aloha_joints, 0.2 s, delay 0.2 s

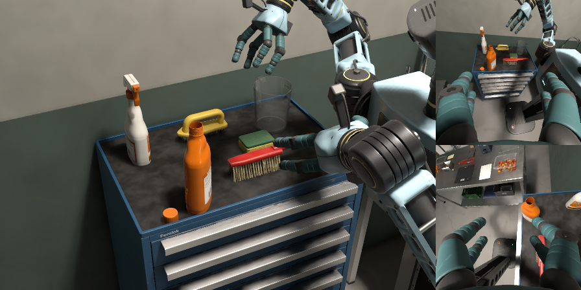R joints 87 125 -32 127 -44 89 -70, 276 -357 399, 58 27 -77, 9 -96 -27, 73, tips 19 -44 131, 19 46 131, -19 46 131, -19 -46 131. L joints 87 41 -38 97 -46 89 -108, 373 65 467, -20 -85 -49, -98 15 14, 112, tips 19 66 131, 19 -66 131, -19 -66 131, -19 66 131. Torso joints 802. Camera 814 655 962, -33 -75 -57, -91 41 -1
[1.523, 0.713, -0.665, 1.699, -0.808, 1.552, -1.891, 1.00, 0.019, 0.066, 0.131, 0.019, -0.066, 0.131, -0.019, -0.066, 0.131, -0.019, 0.066, 0.131, 1.514, 2.182, -0.566, 2.224, -0.768, 1.553, -1.221, 0.66, 0.019, -0.044, 0.131, 0.019, 0.046, 0.131, -0.019, 0.046, 0.131, -0.019, -0.046, 0.131, 0.802]

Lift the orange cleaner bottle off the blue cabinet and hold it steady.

[1.525, 0.713, -0.664, 1.699, -0.808, 1.553, -1.889, 1.00, 0.019, 0.066, 0.131, 0.019, -0.066, 0.131, -0.019, -0.066, 0.131, -0.019, 0.066, 0.131, 1.124, 2.006, -0.424, 2.232, -1.144, 1.552, -1.090, 0.53, 0.019, -0.037, 0.131, 0.019, 0.039, 0.131, -0.019, 0.039, 0.131, -0.019, -0.039, 0.131, 0.802]
